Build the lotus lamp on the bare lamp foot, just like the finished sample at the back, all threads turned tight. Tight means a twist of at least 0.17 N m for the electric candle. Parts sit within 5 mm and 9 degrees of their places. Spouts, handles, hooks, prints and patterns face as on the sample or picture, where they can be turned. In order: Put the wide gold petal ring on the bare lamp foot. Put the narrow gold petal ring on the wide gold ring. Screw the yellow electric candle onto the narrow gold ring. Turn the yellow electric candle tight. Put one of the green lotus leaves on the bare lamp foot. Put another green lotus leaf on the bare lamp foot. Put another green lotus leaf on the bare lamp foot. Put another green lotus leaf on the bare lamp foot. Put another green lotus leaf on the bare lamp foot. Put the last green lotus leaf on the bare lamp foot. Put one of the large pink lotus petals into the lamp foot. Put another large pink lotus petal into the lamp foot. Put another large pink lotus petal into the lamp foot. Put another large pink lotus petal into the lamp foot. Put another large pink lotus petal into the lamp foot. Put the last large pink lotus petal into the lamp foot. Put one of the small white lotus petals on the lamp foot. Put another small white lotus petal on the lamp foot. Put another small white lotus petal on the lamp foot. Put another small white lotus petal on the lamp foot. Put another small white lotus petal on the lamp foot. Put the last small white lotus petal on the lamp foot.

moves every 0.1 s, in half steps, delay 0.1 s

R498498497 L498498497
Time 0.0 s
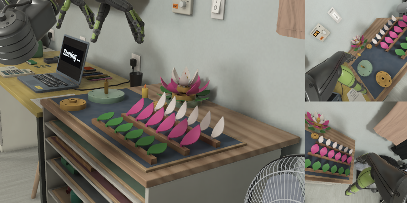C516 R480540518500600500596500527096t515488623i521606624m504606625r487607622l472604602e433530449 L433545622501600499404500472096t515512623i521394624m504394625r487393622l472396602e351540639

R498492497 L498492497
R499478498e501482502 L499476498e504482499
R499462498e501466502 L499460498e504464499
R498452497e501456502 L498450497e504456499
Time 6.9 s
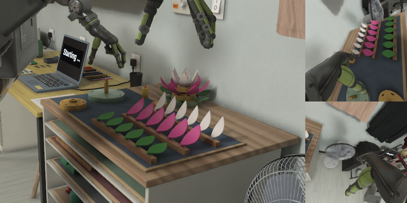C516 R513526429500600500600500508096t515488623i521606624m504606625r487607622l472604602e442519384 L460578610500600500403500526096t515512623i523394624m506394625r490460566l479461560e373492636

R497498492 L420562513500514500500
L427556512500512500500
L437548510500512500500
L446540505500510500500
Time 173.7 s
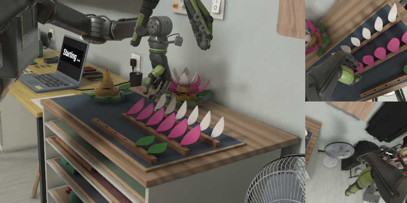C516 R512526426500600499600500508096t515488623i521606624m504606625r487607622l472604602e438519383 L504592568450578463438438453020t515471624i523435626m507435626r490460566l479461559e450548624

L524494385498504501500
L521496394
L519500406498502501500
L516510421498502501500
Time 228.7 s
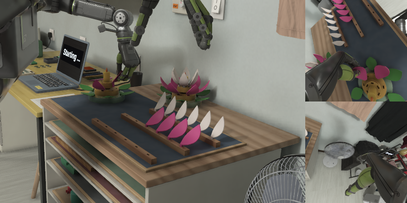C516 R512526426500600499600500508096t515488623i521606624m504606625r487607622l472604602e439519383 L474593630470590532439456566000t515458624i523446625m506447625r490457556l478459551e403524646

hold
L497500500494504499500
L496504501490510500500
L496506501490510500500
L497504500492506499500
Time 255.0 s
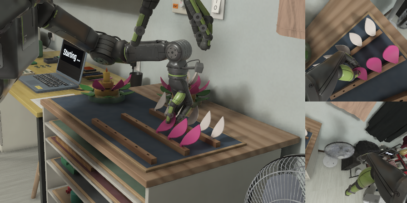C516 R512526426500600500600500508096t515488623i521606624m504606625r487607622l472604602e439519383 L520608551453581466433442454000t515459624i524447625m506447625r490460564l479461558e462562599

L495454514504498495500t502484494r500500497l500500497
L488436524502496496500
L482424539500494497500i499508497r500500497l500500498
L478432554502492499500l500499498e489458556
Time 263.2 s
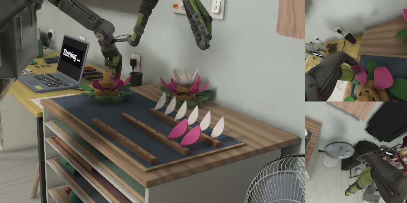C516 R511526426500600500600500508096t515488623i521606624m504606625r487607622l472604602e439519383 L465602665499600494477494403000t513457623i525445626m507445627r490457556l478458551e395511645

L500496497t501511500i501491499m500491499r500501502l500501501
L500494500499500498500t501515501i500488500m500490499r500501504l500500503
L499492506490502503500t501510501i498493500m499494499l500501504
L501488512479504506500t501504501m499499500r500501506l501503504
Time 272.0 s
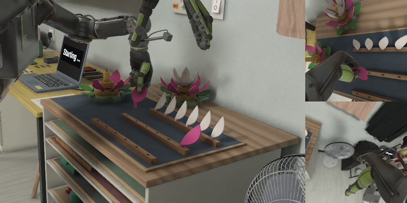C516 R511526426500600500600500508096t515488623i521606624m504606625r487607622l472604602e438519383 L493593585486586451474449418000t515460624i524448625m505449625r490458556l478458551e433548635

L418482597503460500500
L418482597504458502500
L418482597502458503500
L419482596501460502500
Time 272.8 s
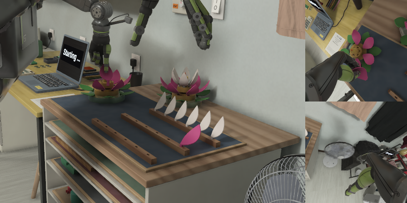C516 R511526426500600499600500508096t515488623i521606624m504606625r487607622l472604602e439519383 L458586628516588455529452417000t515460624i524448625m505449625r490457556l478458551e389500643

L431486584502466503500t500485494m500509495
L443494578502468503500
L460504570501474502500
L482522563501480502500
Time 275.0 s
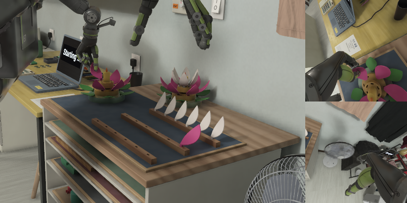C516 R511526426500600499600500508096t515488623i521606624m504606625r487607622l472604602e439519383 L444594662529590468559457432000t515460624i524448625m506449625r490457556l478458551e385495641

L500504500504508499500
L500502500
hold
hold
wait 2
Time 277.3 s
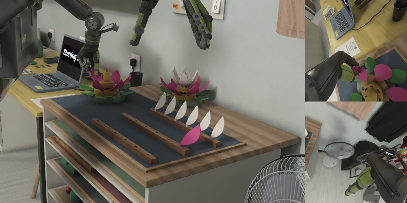C516 R511526426500600499600500508096t515488623i521606624m504606625r487607622l472604602e439519383 L445599661522595477560468427000t515460623i524447625m506449625r490457556l478458551e388499642

L508502494524490525500t504465480i496518491m498520487
L505504496516490518500r500499499
L503506498512490513500m498521486
L503508500510490510500
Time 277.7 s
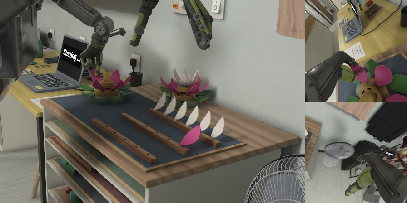C516 R511526426500600499600500508096t515488623i521606624m504606625r487607622l472604602e439519383 L445599661507600494569491429000t514458623i522447625m507448626r490457556l478458551e395509645

L503512500505492506500
L501514502m497523485
L498516501501498502500
L498518501
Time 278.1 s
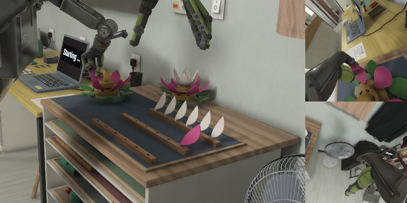C516 R511526426500600500600500508096t515488623i521606624m504606625r487607622l472604602e439519383 L446600661505600496572494431000t513458622i522447625m507447626r490457556l478458551e396512646

L498518501
L498514501t506467482m497524484
hold
hold
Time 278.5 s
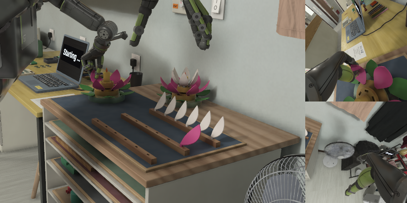C516 R511526426500600500600500508096t515488623i521606624m504606625r487607622l472604602e439519383 L445602661505600496572494431000t513458623i522447625m506447626r490457556l478458551e397513646

hold
Lt503482493i499510496m499513493
L500508500t500499500i500501500m500501500
L500504500t500502500i500498500m500498500
L500502500t500504500i500497500m500497500
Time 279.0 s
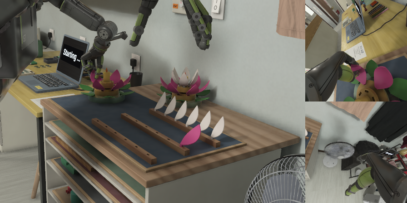C516 R511526426500600500600500508096t515488623i521606624m504606625r487607622l472604602e439519383 L445602661505600496572494431000t513458623i523445626m507446627r490457556l478458551e396513646

L499500498t500511500i500491499m500489498r500501502l500501501
L499496498499500498500t501514501i500489499m499488498r500500504l501502505
L495492504494502492500t502511501i501494500m499492499r500501504l500501503
L490488507486504485500t501503501m500499500r500503504l501502503
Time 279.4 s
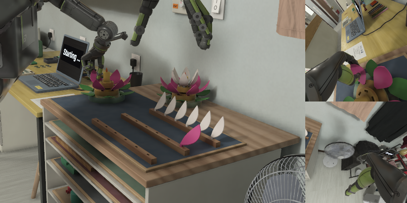C516 R512526426500600499600500508096t515488623i521606624m504606625r487607622l472604602e439519383 L446602661506600495572492431020t514470623i523435624m506434625r490457559l478460554e396513646

L487486510477506480500r500502504l501502503
L486482511474506475500r500501505
L485474514471506472500m500501500e457444480
L487464512471506472500l500500502
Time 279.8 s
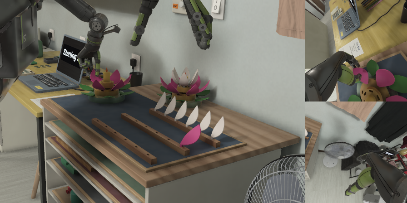C516 R511526426500600499600500508096t515488623i521606624m504606625r487607622l472604602e439519383 L444599663521595477566469431021t515471624i524436625m506435625r490460564l479462557e391501643

L495448504476508478500r500500501
L504432489482510483500
L518424471490512490500l500499501
L532424456496516498500
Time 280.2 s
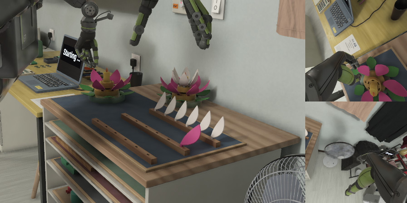C516 R511526426500600499600500508096t515488623i521606624m504606625r487607622l472604602e439519383 L444586662533586461555449434020t515471624i524436625m506436625r490460566l478462559e382492639

L544442442498522501500
L554466432498526501500
L563492420497530500500
L568506411499532498500
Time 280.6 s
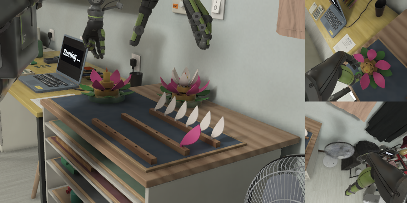C516 R511526426500600499600500508096t515488623i521606624m504606625r487607622l472604602e439519383 L454575648526585455543448426020t515471624i524436625m506436625r490460566l478461560e382490638

L574512405499534498500
L577514402499536498500
L577514402499536498500
L577512402497536500500
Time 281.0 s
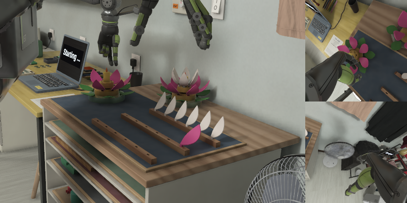C516 R511526426500600499600500508096t515488623i521606624m504606625r487607622l472604602e439519383 L472579624512585448519447417020t515471624i524436625m506436625r490460566l478461560e397513646

L577512402497536500500e606658491
L577514400499536498500e616628471
L577514400499536498500e616584461
L576514398497536500500e613544458
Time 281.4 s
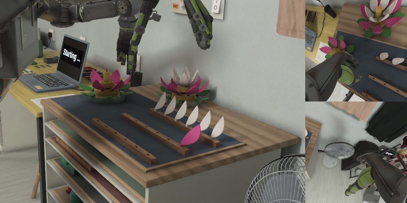C516 R512526426500600499600500508096t515488623i521606624m504606625r487607622l472604602e439519383 L487581605499584446498446416020t515471624i524436625m506436625r490460566l478461560e415537643

L576512398497536500500e611516454
L574512399497536500500e605514446
L574512399497536500500e603502440
L574512402499536498500e597498432
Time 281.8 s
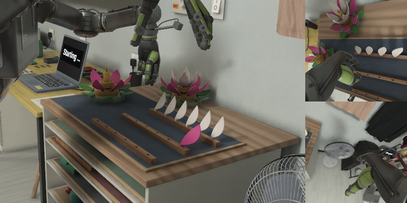C516 R512526426500600499600500508096t515488623i521606624m504606625r487607622l472604602e438519383 L504584582483583447475444421020t515471624i524436625m506436625r490460566l478461560e440544632

L574512402499536498500e591504422
L576514401497534500500e586504411
L576514401497534500500
L574512402497534500500
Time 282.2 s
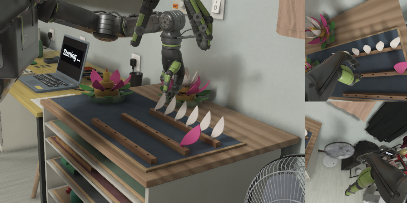C516 R512526426500600499600500508096t515488623i521606624m504606625r487607622l472604602e438519383 L520588560469583453455444431020t515471624i524436625m506436625r490460566l478461560e461544615

L568512407497532500500
L562510416499530498500
L553508428499526498500
L546508441499520498500
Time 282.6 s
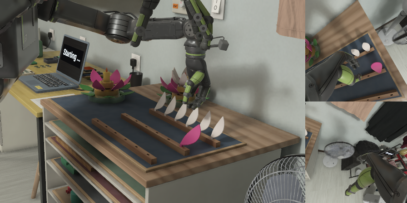C516 R512526426500600499600500508096t515488623i521606624m504606625r487607622l472604602e438519383 L535590540457582462440443444020t515471624i524436625m506436625r490460566l478461560e475542591

L534506455497516500500
L525506466497512500500
L516510481499506498500
L506512491499504498500
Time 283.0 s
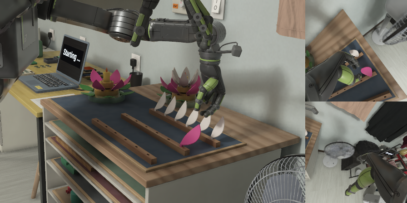C516 R512526426500600500600500508096t515488623i521606624m504606625r487607622l472604602e438519383 L542592530453582467434442452020t515471624i524436625m506436625r490460566l478461560e480538574

L500510497
L498508501
hold
hold
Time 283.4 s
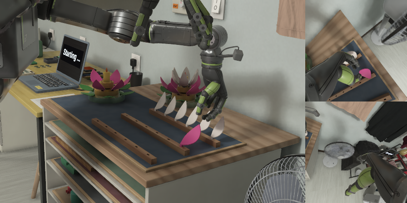C516 R512526426500600499600500508096t515488623i521606624m504606625r487607622l472604602e438519383 L543594529453582467433442453020t515471624i524436625m506436625r490460566l478461560e480538570

hold
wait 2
L494498505
hold
hold
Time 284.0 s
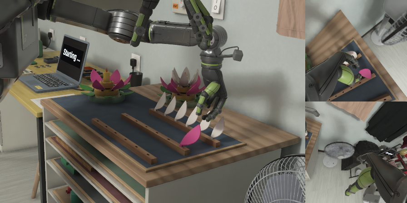C516 R512526426500600500600500508096t515488623i521606624m504606625r487607622l472604602e438519383 L543594529453582467433443453020t515471624i524436625m506436625r490460566l478461560e480538571

hold
L496506501
L493516500
L489530498500500497500
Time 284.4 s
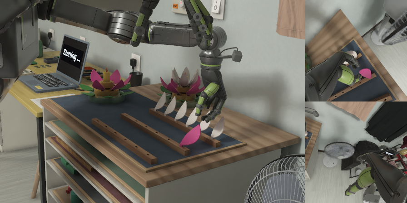C516 R512526426500600500600500508096t515488623i521606624m504606625r487607622l472604602e438519383 L542596529453582467433442453020t515471624i524436625m506436625r490460566l478461560e479539571

L485538496
L484536495
L485532494
L486524491
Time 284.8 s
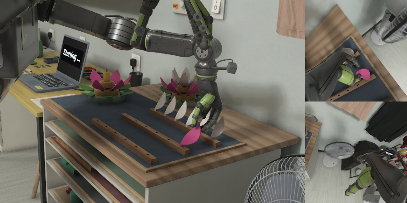C516 R512526426500600500600500508096t515488623i521606624m504606625r487607622l472604602e438519383 L540604528454582467432443453020t515471624i524436625m506436625r490460566l478461560e478544572

L484518492
L488512497
L492510499e500500500
hold
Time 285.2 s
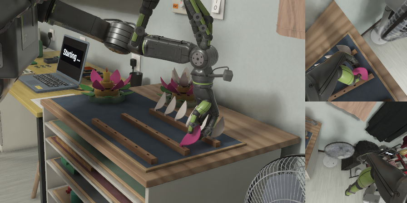C516 R512526426500600500600500508096t515488623i521606624m504606625r487607622l472604602e438519383 L537608526454582467432443453020t515471624i524436625m506436625r490460566l478461560e477547573

hold
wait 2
Lt500496500i500504500m500505500
hold
Lt500496500i500504500m500505500
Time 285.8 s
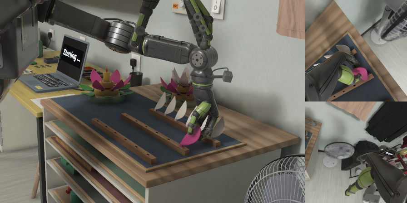C516 R512526426500600500600500508096t515488623i521606624m504606625r487607622l472604602e439519383 L537608526454582467432443453016t515469624i524438625m506438625r490460566l478461560e477546573

Lt500496500i500504500m500505500
Li500504500m500505500
Lt500496500i500504500m500505500
L497498502498500501500t500496500i500505500m500505500
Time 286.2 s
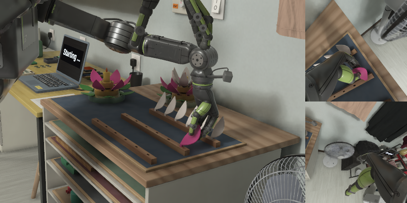C516 R512526426500600500600500508096t515488623i521606624m504606625r487607622l472604602e439519383 L537608526454582467432443453007t515465624i524442625m506444625r490460566l478461560e477546573

Lt500496500i500505500m500504500
Lt500496500i500505500m500503500
Lt501497499i499501500m500502499
L497494500t501491496i499503498m499505497r500500498l501500498
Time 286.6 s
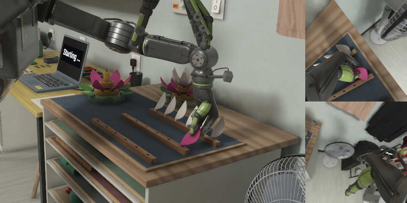C516 R512526426500600500600500508096t515488623i521606624m504606625r487607622l472604602e439519383 L537608527453582467432443454000t515462625i524447626m507448626r490460566l478461560e477546573

L496490501t502485494i498506497m499508495r500500497
L495474504503502498500t502484494r500500497l501500497
L494460509504506495500i498507497m499508496r500500497
L485458516502514496500r500500497l501500497
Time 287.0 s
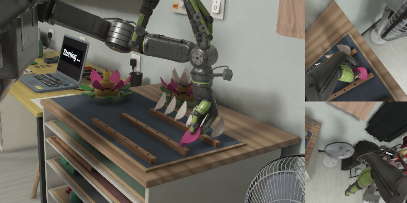C516 R512526426500600500600500508096t515488623i521606624m504606625r487607622l472604602e439519383 L537606527454583468432444453000t515460624i523447625m506449625r490460563l479461557e477546574

L476466525502520499500r500500497
L468478534500530500500t501485494i499507497r500500497l500500498
L460488543499540498500r500499497l500500498
L451490554500550497500
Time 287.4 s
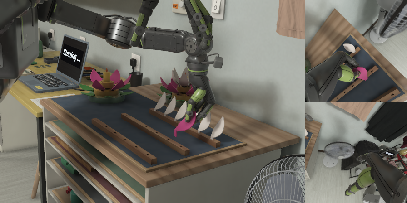C516 R512526426500600500600500508096t515488623i521606624m504606625r487607622l472604602e439519383 L533599532451584476424446464000t515460624i523448625m505449625r490460560l479461554e476544583

L441488564502558499500r500499498l500499498
L431488572500566500500e464496585
L425488576499572498500e457490590
L423486580499576498500r499499499l500499499e449488588
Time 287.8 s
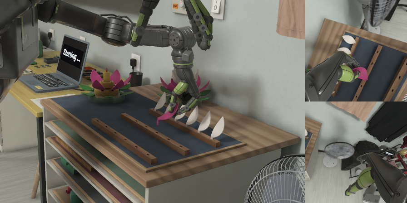C516 R512526426500600500600500508096t515488623i521606624m504606625r487607622l472604602e438519383 L520597546447585499415447499000t515460624i523448625m505449625r490459557l479460552e470545601

L421486582499578498500e442488583
L421486582497576500500e437482580
L420488580497576500500r500498499l500499499e431482574
L418488581497576500500
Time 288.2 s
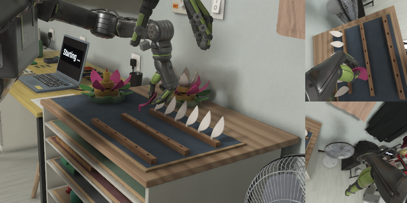C516 R512526426500600500600500508096t515488623i521606624m504606625r487607622l472604602e438519383 L504595565458586528428449547000t515460624i523448625m505449625r490458556l478459551e456542621

L418486584497576500500
L419486586497576500500
L419486586498576501500
L419486586498576501500
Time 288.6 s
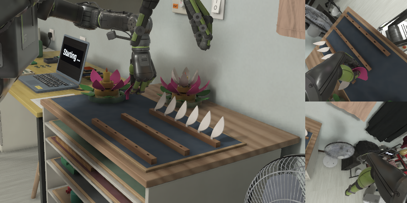C516 R511526426500600500600500508096t515488623i521606624m504606625r487607622l472604602e438519383 L487592584481587545465451580000t515460624i523448625m505449625r490457556l478458550e437537636

L419488586496576501500
L419488586496578501500t500486494
L419486586497576502500
L420486587497576502500
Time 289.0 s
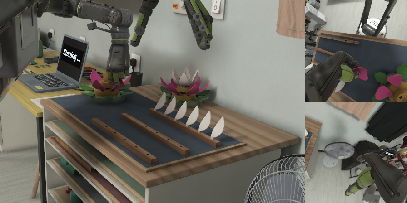C516 R511526426500600500600500508096t515488623i521606624m504606625r487607622l472604602e438519383 L470589603509588547515453587000t515460624i523448625m505449625r490457556l478458550e414527645

L422488589497576502500
L422488586497576502500
L425488584498572501500e407452480
L434492575500566503500
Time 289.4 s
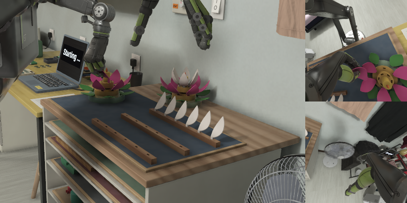C516 R511526426500600499600500508096t515488623i521606624m504606625r487607622l472604602e439519383 L452587625534589531565454561000t514460623i523448625m505449625r490457556l478458550e384511644

L444500565500558503500
L455516554500546503500
L465530544498538501500
L475528534500528500500
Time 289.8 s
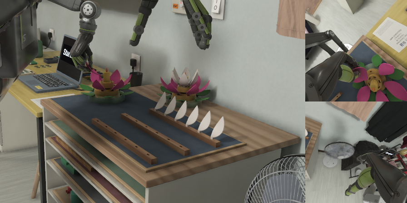C516 R511526426500600499600500508096t515488623i521606624m504606625r487607622l472604602e439519383 L441588637542589516583455534000t514460623i523448625m505449625r490457556l478458550e376506640

L482518523501518502500
L490512513501510502500
L495508504500504500500
hold
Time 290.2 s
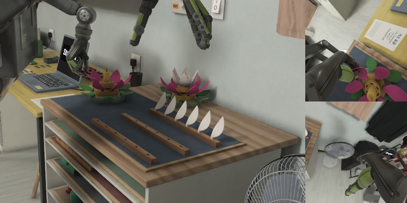C516 R511526426500600499600500508096t515488623i521606624m504606625r487607622l472604602e439519383 L437593642543590510588456520000t514460623i523448625m505449625r490457556l478458550e374504639

hold
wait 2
L502498499
L502498496
L502498496
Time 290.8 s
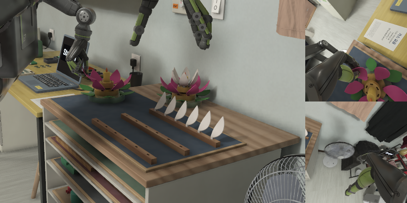C516 R511526426500600499600500508096t515488623i521606624m504606625r487607622l472604602e439519383 L437593642543590510588456520000t514460623i523448625m505449625r490457556l478458550e374504639

hold
hold
L502504499501502504500
L503506498500504507500
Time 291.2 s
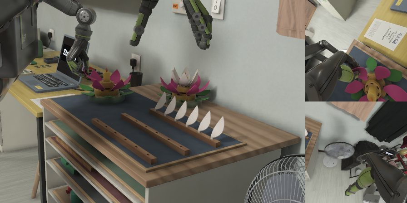C516 R511526426500600499600500508096t515488623i521606624m504606625r487607622l472604602e439519383 L438593642543590510588456520000t514460623i523448625m505449625r490457556l478458550e374504640

L503506498500504507500
L502504499
L502502499500502503500
L499500498t499486495
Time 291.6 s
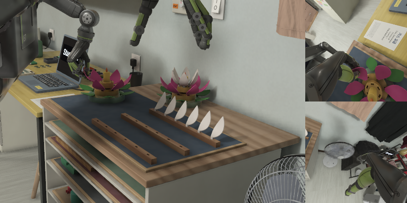C516 R511526426500600499600500508096t515488623i521606624m504606625r487607622l472604602e439519383 L438595641539592509590460517000t514460623i523448625m505449625r490457556l478458550e378506641

hold
hold
hold
L501502502
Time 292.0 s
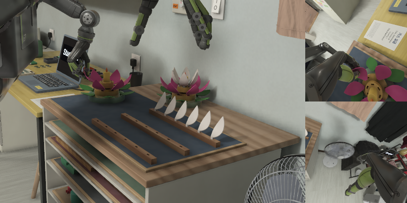C516 R511526426500600499600500508096t515488623i521606624m504606625r487607622l472604602e439519383 L438595641539592508590460517000t514460624i523448625m505449625r490457556l478458550e378506641

L501508502
L501510502
L502506499
L500506497
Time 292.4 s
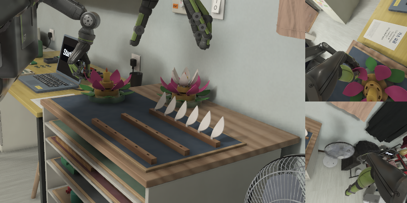C516 R511526426500600499600500508096t515488623i521606624m504606625r487607622l472604602e439519383 L438597641539592508590461517000t514460624i523448625m505449625r490457556l478458550e379506642

L500506497500500503500
L502506499499498508500
L503504500498498511500
L501502502499500508500
